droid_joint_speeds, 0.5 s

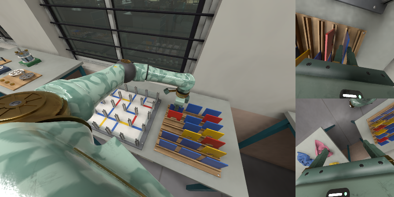R joints 115 -20 68 96 3 154 30, 404 -412 460, 0 0 -100, 0 100 0, 110. L joints 82 28 -93 77 107 -93 8, 544 164 80, -1 1 -100, 94 33 0, 14. Torso joints 325. Base. Head 41 48. Camera 132 52 591, 51 44 -74, 65 -76 0

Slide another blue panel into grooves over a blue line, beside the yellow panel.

[0.00, 0.00, 0.00, 0.00, 0.00, 0.00, 0.00, 0.00, -0.03, -0.01, 0.00, -0.03, -0.02, 0.02, -0.04, 1.00, 0.000, 0.000, 0.000, 0.000, 0.00, 0.00]
